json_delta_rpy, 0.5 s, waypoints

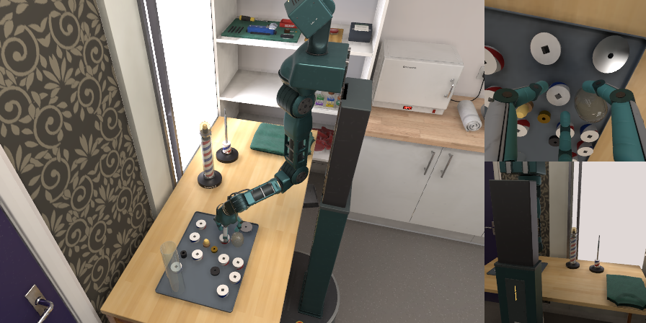R 304 141 47, 0 0 -100, -94 34 0, 64, tips 0 -40 153, 35 20 153, -35 20 152. Base. Camera -56 1059 1271, 23 -73 -64, -96 -29 -1

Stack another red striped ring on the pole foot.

{"arm": {"position": {"x": -2.6, "y": 1.7, "z": -24.0}, "rotation": {"roll": -0.2, "pitch": 0.4, "yaw": 0.3}, "thumb": {"thumb_x": 0.0, "thumb_y": -0.1, "thumb_z": 0.0}, "index": {"index_x": 0.2, "index_y": -0.5, "index_z": 0.1}, "middle": {"middle_x": -0.4, "middle_y": 0.2, "middle_z": -0.1}}, "base": {"forward": 0.1, "left": 0.0, "turn_left": 0.0}}
